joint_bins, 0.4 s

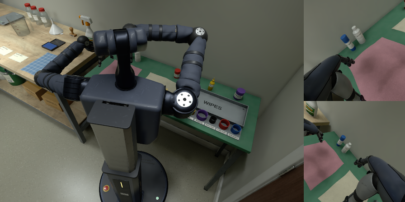R joints 112 9 -85 109 -103 98 -82, 436 68 259, 0 0 -100, 100 0 0, 96, tips 15 -12 123, 24 105 124, 6 106 125, -10 40 67, -21 39 59. L joints 44 60 -36 100 75 -66 1, 566 306 86, 0 -10 -100, -89 46 -4, 96, tips 15 12 123, 24 -105 124, 6 -106 125, -10 -40 66, -22 -39 60. Torso joints 669. Base. Camera -417 -159 867, 65 8 -75, 16 -99 3

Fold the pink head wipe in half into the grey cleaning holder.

128 128 128 128 128 128 128 255 128 128 128 128 128 128 128 128 128 128 128 128 128 128 128 153 128 93 117 126 137 125 255 128 128 128 128 128 128 128 128 128 128 128 128 128 128 128 128 128 128 128
